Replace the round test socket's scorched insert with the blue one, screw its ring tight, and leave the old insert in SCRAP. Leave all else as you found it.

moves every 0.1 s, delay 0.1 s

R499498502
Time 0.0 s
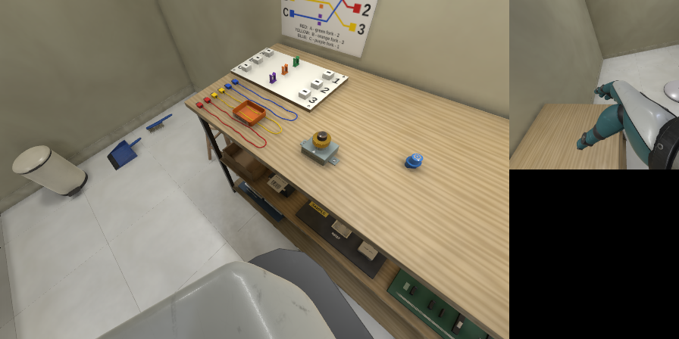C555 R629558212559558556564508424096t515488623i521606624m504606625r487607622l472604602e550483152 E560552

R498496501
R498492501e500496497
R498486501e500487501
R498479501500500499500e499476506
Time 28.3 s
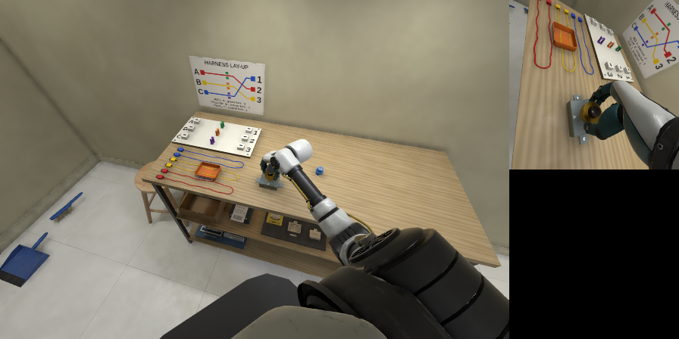C548 R518661389501600500431501572041t514519624i524574626m506575625r490542556l478541551e563620298 E469548

R500496499500449501500
R500496499500449501500
R501496499500449500500
R500496499500451500500
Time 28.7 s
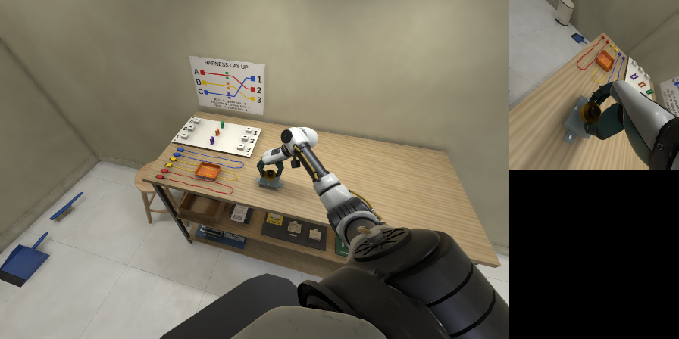C548 R518661389500600500401500510041t514519624i524574626m506575625r490543556l478542551e560611312 E469548

R500496499500456500500
R500496499500465500500
R500496498500478500500
R500496498500490499500
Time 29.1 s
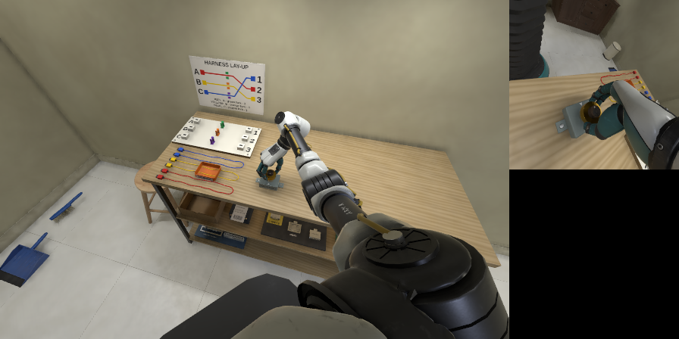C548 R519661389500600500412500452041t514519624i524574626m506575625r490543556l478542551e544601326 E469548

R500496498
hold
hold
Rt501511498i499493499m500493498
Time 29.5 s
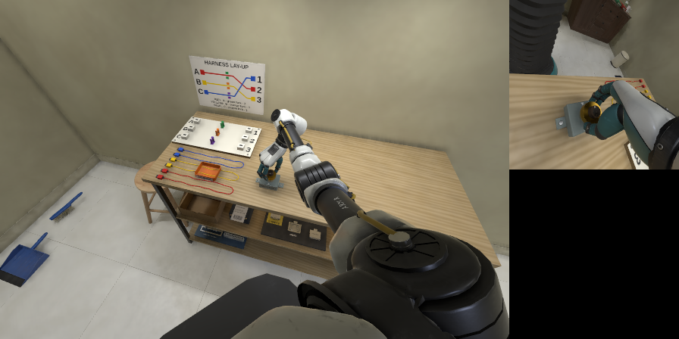C548 R519661389500600500417500445041t514519624i524574626m506575625r490543556l478542551e540598328 E469548

R500497498500502500500t500501500i500499500m500499500
R500497498500512500500t500498500i500502500m500502500
R500498499500524500500t500496500i500504500m500504500
R501498498500537500500t500496500i500505500m500505500
R500498498500544500500
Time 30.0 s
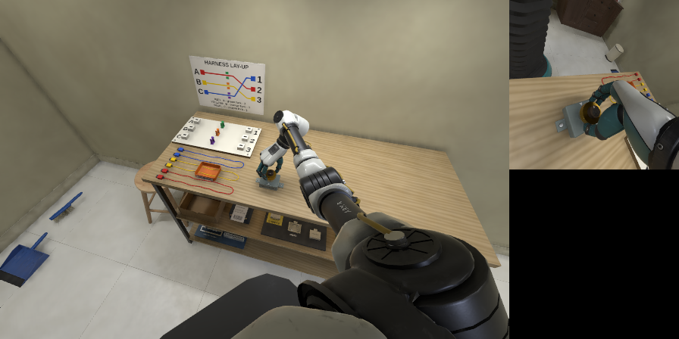C548 R519661389501600500409501459046t514516624i525577626m506577626r490543556l478542551e546602324 E469548

R499498497500549501500t501498500m500501500r500499502l500499501
R498499497500551501500t501500500i499500500m500499500r500497503l501497503
R499499497501551501500r500498506l501498505
R498499498501552501500r500499504
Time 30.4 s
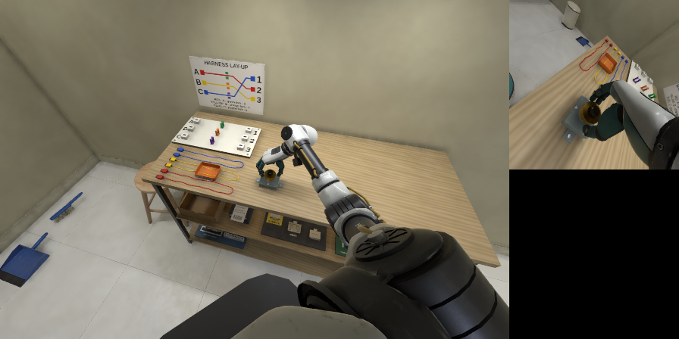C548 R518661389501600499402501522052t514514624i524580626m506580626r490541557l478540552e561612310 E469548

R498499499501552501500r500500503l500500502
R499499499500553500500r500500502l500501503
R499499500500553500500r500500502
R499500500500556499500r500500502l500500503
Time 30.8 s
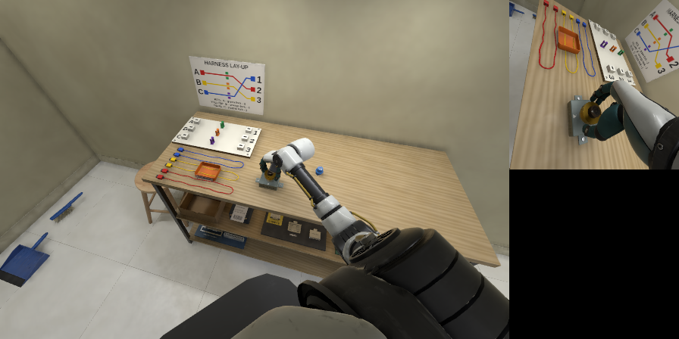C548 R518660389499600499440500580051t514514624i524580626m506580626r490540562l478539556e563621297 E469548

R499500500500556499500r500500502
R499499499500557499500r500500502
R500500499500557498500r500500502l501500501
R500500499499557498500
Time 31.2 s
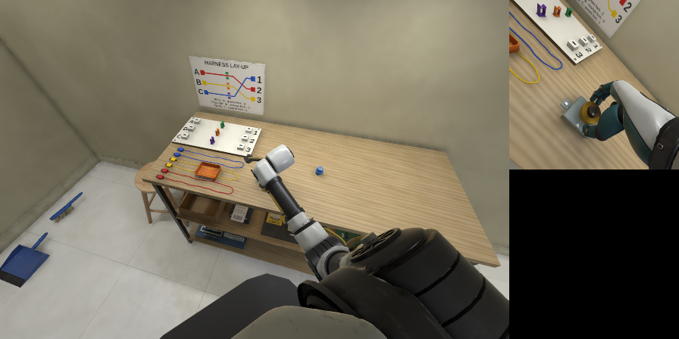C548 R518660389498600500513501599051t514514624i524580626m506580626r490540565l478539559e545627291 E469548

R499500499499557499500
R499499499499556499500
R499499499499557499500
R499498499499557499500
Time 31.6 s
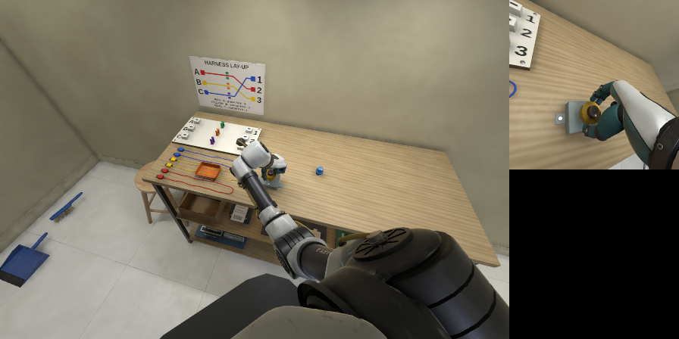C548 R519661389498600500579501561051t514514625i524580626m506580626r490540566l479539560e527624298 E469548

R499498499499554498500t501505500i500494500m500495500
R499497498499545499500
R500497497499533499500t500505500i500494500m500494500
R501498498499518500500t500501499i500497499m500499499
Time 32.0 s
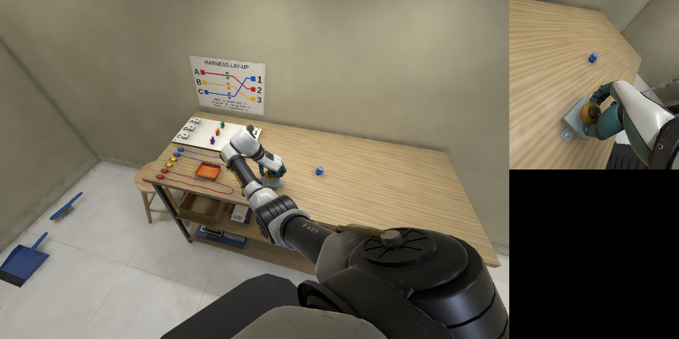C548 R519661389500600501600500494045t515516625i524576626m506576626r490540566l479539560e516610313 E469548

R500499498499503500500t501514498i499492498m500493498r500500498l500500498
R500499498500487500500t503526494i499487497m500489496r500500497
R499498498500472500500t504533491i498485496m499486495l500500497
R500498498501457500500r500500497
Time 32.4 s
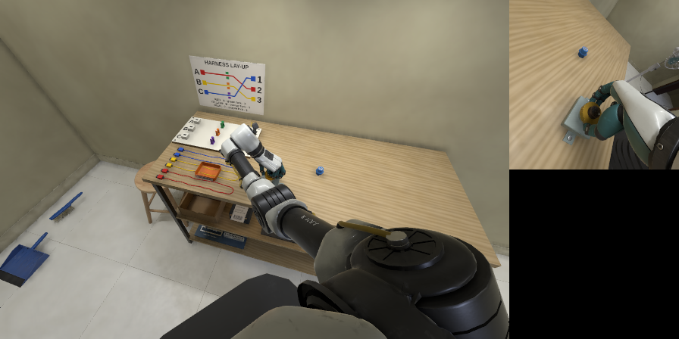C548 R519661389500600500599500485041t515518624i524573625m506574625r490540564l479539558e515608315 E469548

R500498499501448500500i498483496m500485496r500500497l501501498
R500497498501444499500m500486496r500500497l501501498
R500497498500443499500t501529492i499484497m500487497r500500497l501501498
R500497499500444500500t501527493i498485497m500488496l500500498
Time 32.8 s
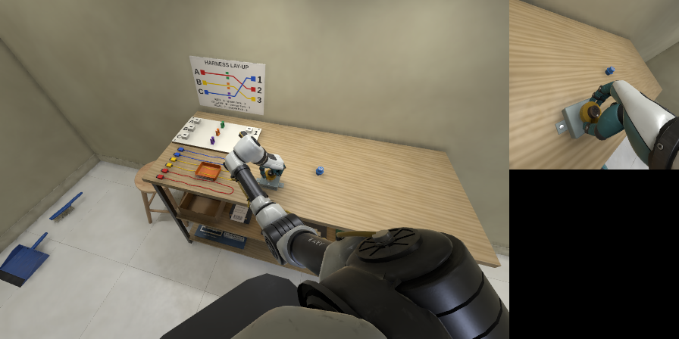C548 R519661389500600500588501548040t516519624i524574625m506574625r490540561l479540556e523621301 E469548

R500497499501443500500t500524494i498486497m500489497r500501497l500500498
R499497498501443500500t500522495i498487497m500490497l500500498
R499497498501444500500t499521495l500501498
R499497498500444501500t499519496i499488498m500491497r500501499
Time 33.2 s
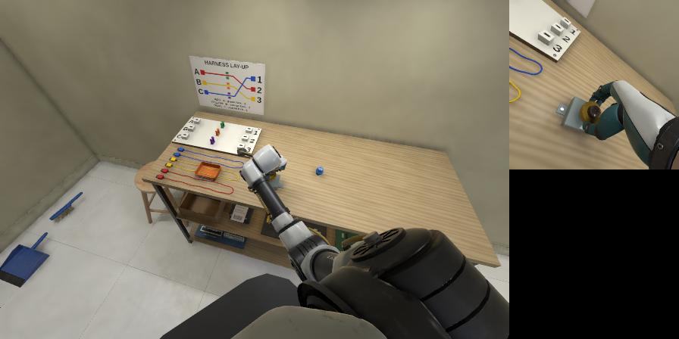C548 R519661389501600499528500596040t516519624i524574625m506574625r490541558l479540553e540627291 E469548

R499496498500444501500l500501499
R500496498500444501500t500520496i498487498m500489497r499501499l500501499
R500496498500445501500
R500496498500447501500
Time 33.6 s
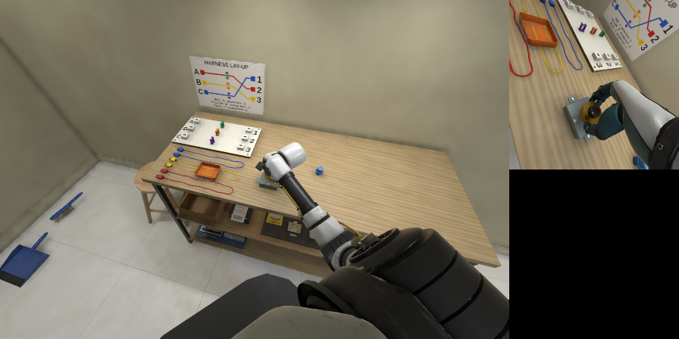C548 R518661389501600500462501592041t514519624i524574626m506575625r490541557l478542552e559623294 E469548

R500496498499448501500t502520496r500501499
R500496499499449501500
R500496499499448501500
R500496499500449501500
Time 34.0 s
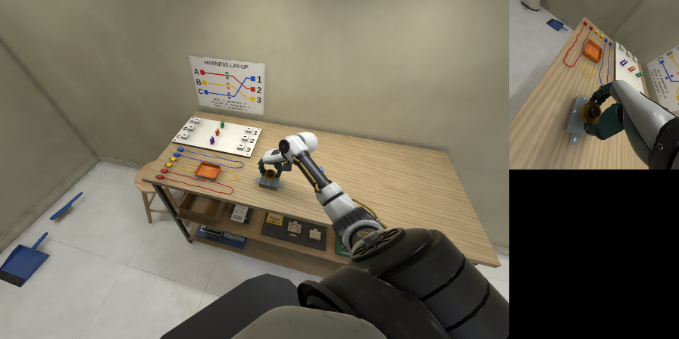C548 R518661389501600500406501535041t514519624i524574626m505575625r490542556l478542551e564614306 E469548

R501496499500450500500
R500496498500454500500t502519496i499488497m501490497r500501500
R500496498499461500500
R500496498499471500500t501518496
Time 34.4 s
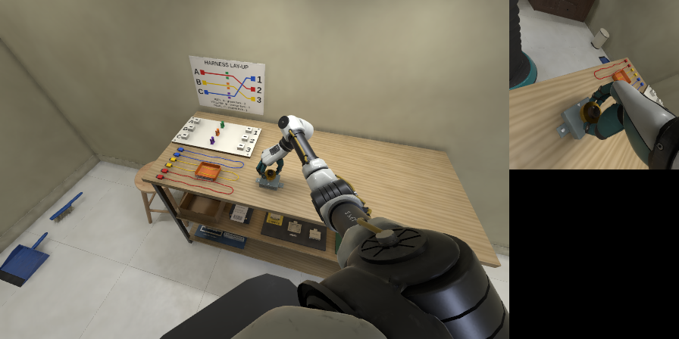C548 R518661389500600501405500468041t515519624i524574626m506574625r490543556l478542551e549605321 E469548

Rt501519496
R500496497501495499500t501521495
Rt502521495
R500496498500500500500i498488497m500489497
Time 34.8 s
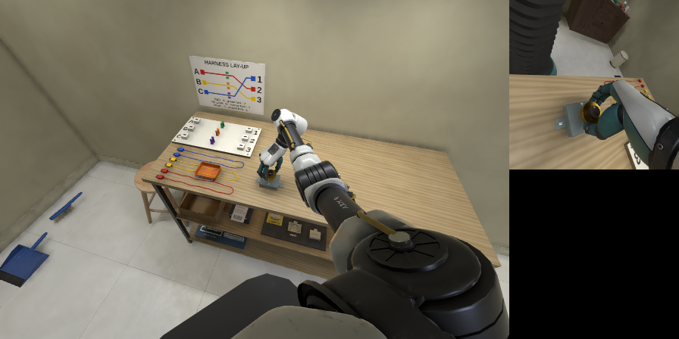C548 R519661389500600500416500445041t514519624i524574625m506574625r490543556l478542551e541598327 E469548

R500496498
hold
Rt502517496i499490498m500491497
Rt501507499i500496499m500497499
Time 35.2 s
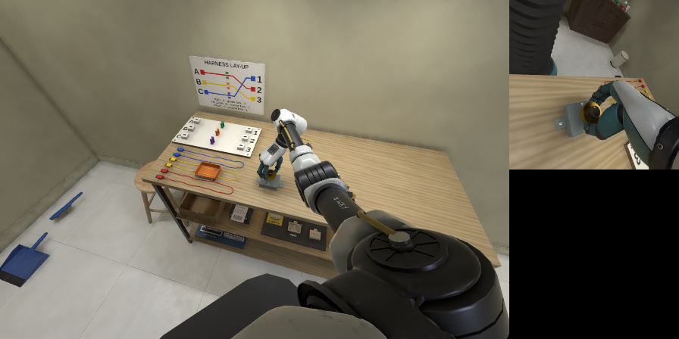C548 R518661389500600500416500445041t514518624i524574625m506574625r490543556l478542551e540598327 E469548

R500497498500501500500t500499500i500501500m500501500
R500497498500511500500t500497500i500503500m500503500
R500497498500523500500t500495500i500505500m500505500
R501499498500535500500
R501499498500544500500m500502500
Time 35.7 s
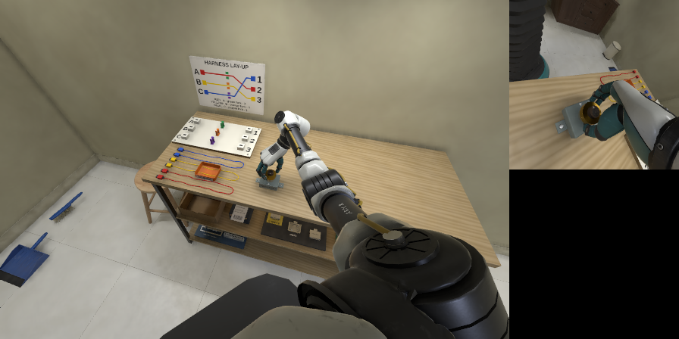C548 R519660389500600500407500463049t514514624i524578625m506579625r490543556l478542551e545602324 E469548

R499498498500548501500t501500500r500499502l500500503
R498498497501551501500r500498506l501498505
R498499498501552501500i499500500r500498504l501497506
R498499498500551501500r500498506l500499503
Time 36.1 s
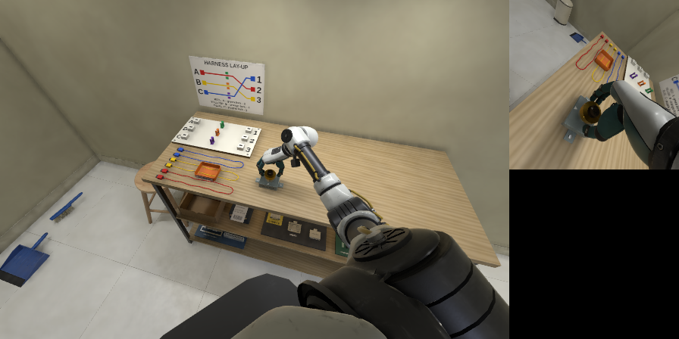C548 R518660389501600500404501529051t514514624i524580625m506580625r490542560l478541555e561612310 E469548

R498499499500552501500r500499505l500500502
R499499499501552500500l500500502
R499499499501553499500
R499499499500555499500r500500501
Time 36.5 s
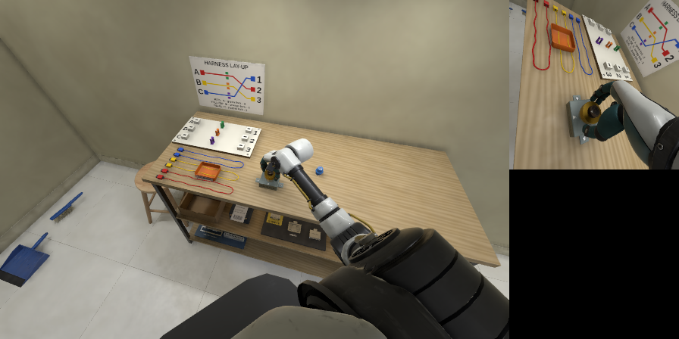C548 R518660389500600499439500580051t514514624i523580625m506580625r490540565l478540558e563621297 E469548

R499500500500556499500l500500501
R499500500500557499500
R499500500500557499500l501499501
R499499499500557499500
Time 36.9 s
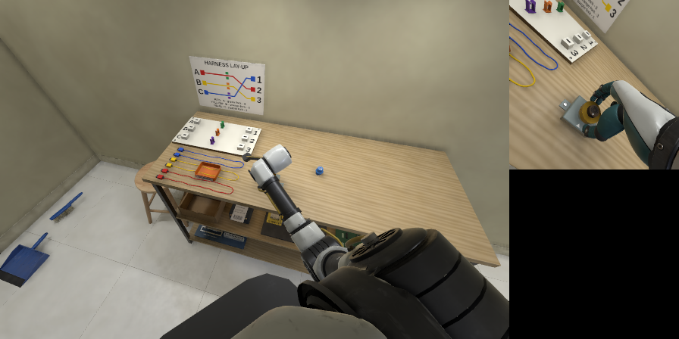C548 R519660389499600500521501598051t514514624i523580625m506580625r490540566l478540559e545627291 E469548

R499499499500556499500
R499499499499557499500
R499499499499557499500
R499499499499557499500
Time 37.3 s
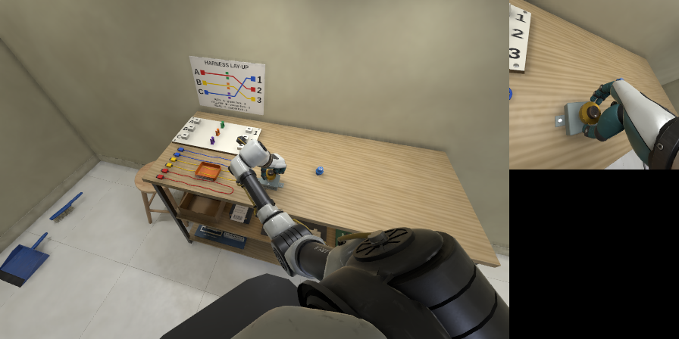C548 R519660389498600500583501555051t514514624i523580625m506580625r490540566l479539560e527624298 E469548

R499498499499555499500t501505500i500495500m500495500
R500498498499546499500
R500497498499535499500t500505500i500495500m500495500
R500498497499519500500t500499500i500495500m500495500
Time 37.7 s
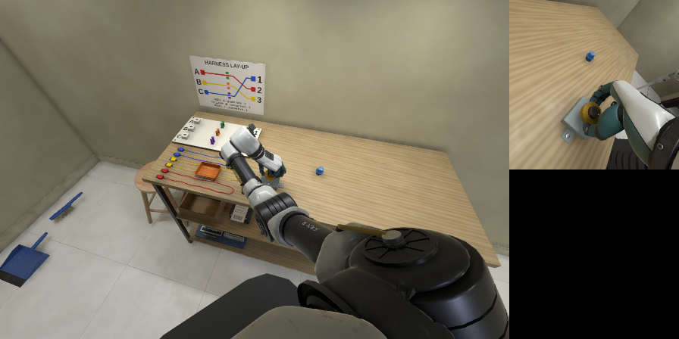C548 R519661389500600501599500489045t515516624i523576625m506576626r490540566l479539560e516611312 E469548

R500498498499504500500t501506499i500497500m500497499
R500499498500488500500t502518496i499492498m500491497r500500498l500500498
R499499499500473500500t503531492i499488497m499488495r500500497
R500498499500459500500t503532491i499486496m499486495l501500497
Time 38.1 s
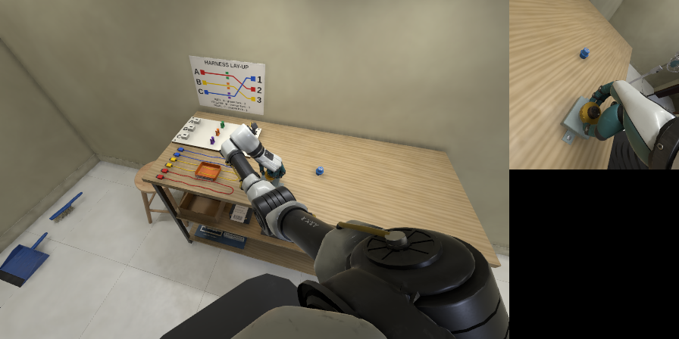C548 R519661389500600500599500489041t515518624i524574625m506574625r490540565l479539559e515608315 E469548

R500498499500449500500t502532491i498484496m500485495r500500497
R500497498501445500500r500500497l501501497
R500497498501443500500t502530492i498485497m500486496r500500497
R500497498501444500500t501529492r500500497l500500498
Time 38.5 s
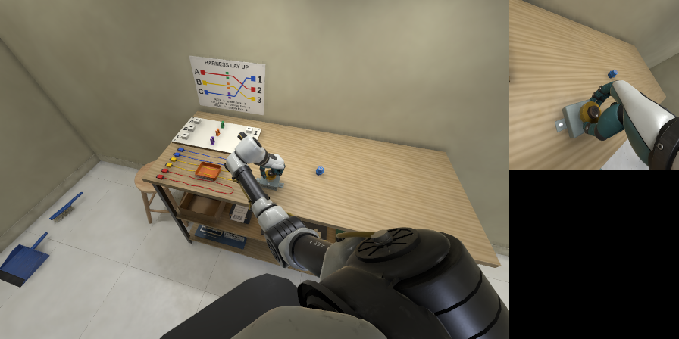C548 R519661389499600499584501555040t516519624i524574625m506574625r490540561l479539555e523621301 E469548

R499497498501443500500t501527493i499486497m500487496r500500497l500500498
R499497498501444500500t500525494i499487498m500488497l500500498
R500497498501444500500t500523495m500488497r500501498l500501498
R499497498500443500500t500521495i498488498m500489497
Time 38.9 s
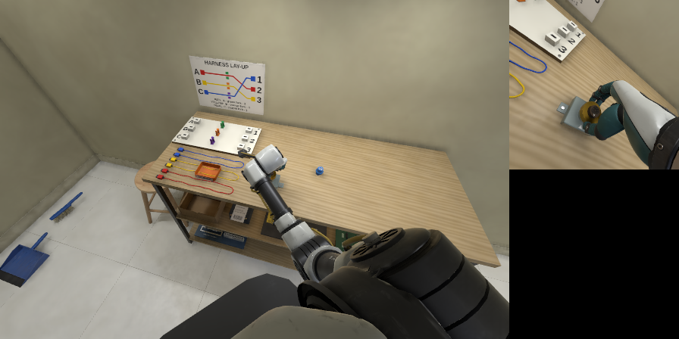C548 R519661389500600500521500598040t516519624i524574625m506574625r491540558l479540553e539627291 E469548

R499497499500444500500t500520496l500501499
R499497498500444501500t500518496i498488497r499501499l500501499
R500497498500446501500t500517497i499489498m500489497
R500497498499447501500r499501499l500501499
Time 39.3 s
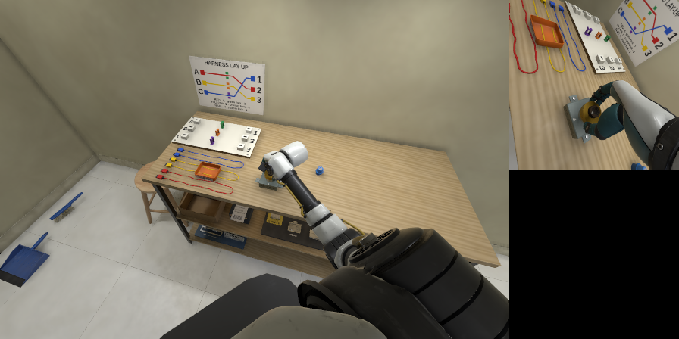C548 R518661389501600500447500585041t515519624i524575626m506575626r490541557l478541551e559623294 E469548

R500496498499448501500t502520496i499488498r500502499
R500496498499449501500
R500496498499449501500
R500496499499449501500
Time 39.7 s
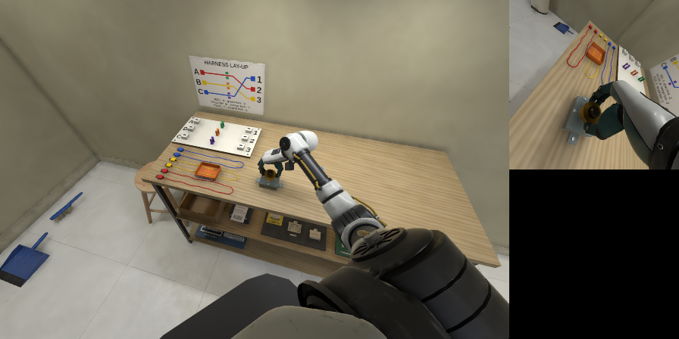C548 R518661389501600501404501529041t514519624i524574626m506575626r490543556l478542551e564615306 E469548

R500496499499450500500
R500496498500453500500t502519496i498489498
R500496498500459500500
R500496498500469500500
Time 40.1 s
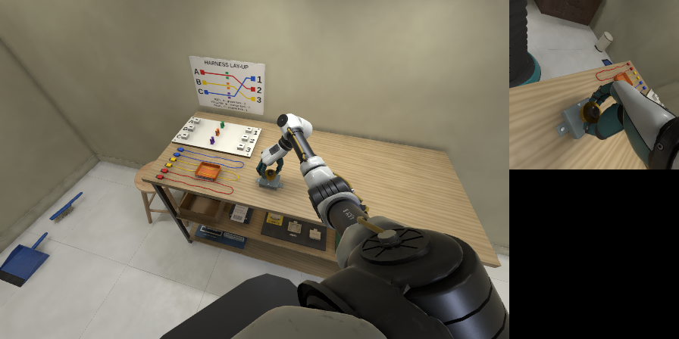C548 R518660389500600500407500464041t515519624i524574626m506575626r490543556l478542551e550605321 E469548

R500496498500483500500
hold
hold
Rt501516497i499491498m500491497
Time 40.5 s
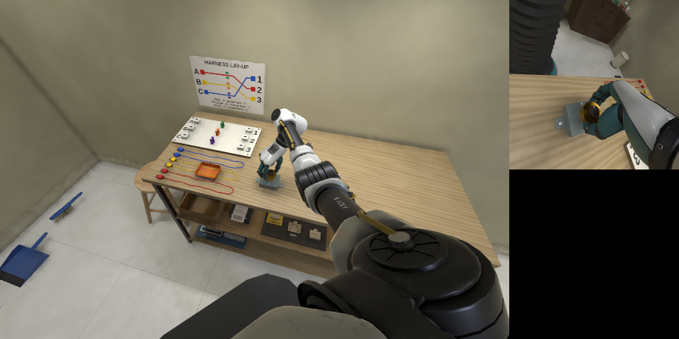C548 R519660389500600500417500445041t515519624i524574626m506574626r490543556l478542551e541598327 E469548

R500497498500502500500t500507499i499496499m500496499
R500498498500512500500t500499500i500501500m500501500
R501498498500525500500t500497500i500503500m500503500
R501498498500537500500t500496500i500505500m500505500
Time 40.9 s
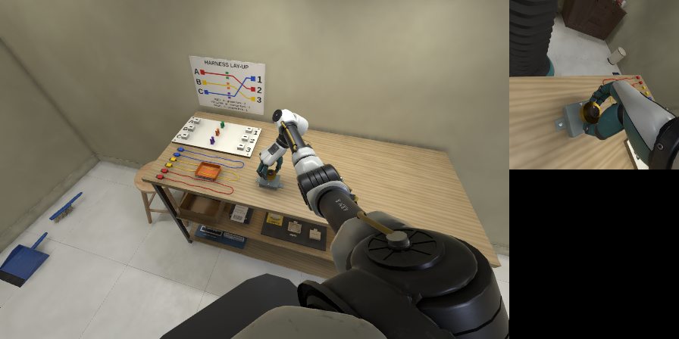C548 R519660389500600500411500454044t515517625i524576626m506576626r490543556l478542551e542600326 E469548

R500498498500545500500t501496500r500499504l500499503
R499498498500549501500t500498500i500503500
R498498498500550501500i500501500r500498507l501498506
R498498498500551501500i500499500m500499500l500499503
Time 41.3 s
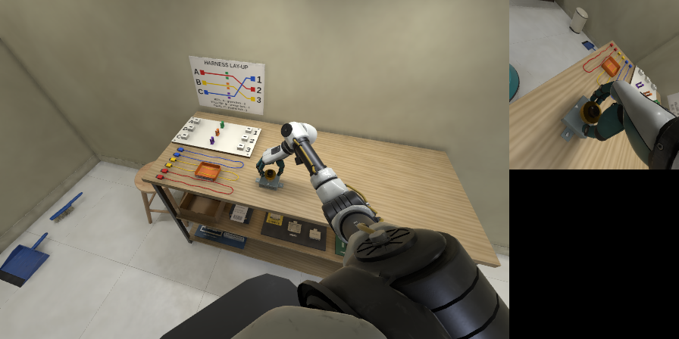C548 R519660389501600500401501513052t515514625i524580626m506580626r490542559l478541553e558610314 E469548

R498498498501551501500i500499500r500501503l500500503
R498499498501552501500r500500502l500500502
R498499499501553500500r500500502
R499499500500554500500r500499502
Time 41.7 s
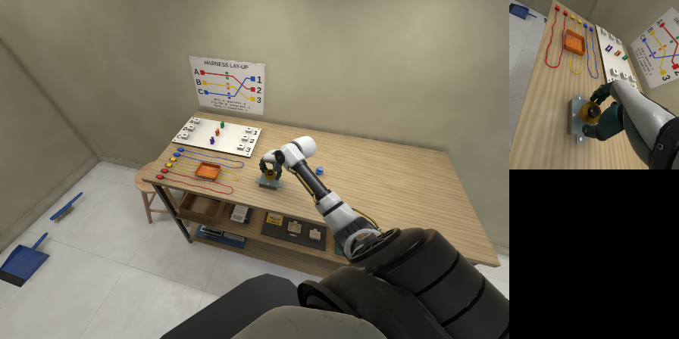C548 R518660389500600499433500574051t515514625i524580626m506579626r490541564l478540558e565618300 E469548

R499499500500556500500l500500501
R499499500500556499500
R499499499500557499500
R499500499500557499500
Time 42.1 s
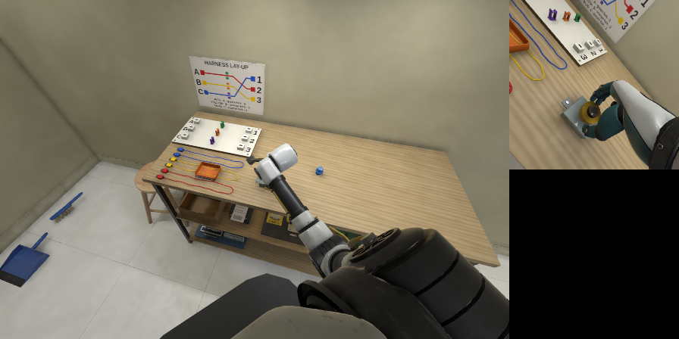C548 R519660389499600499503501600051t515514625i524580626m506579626r490541565l478540559e550626292 E469548

R499500499500557498500l501499501
R499499500500557498500
R499499499500557499500
R499499499499557499500
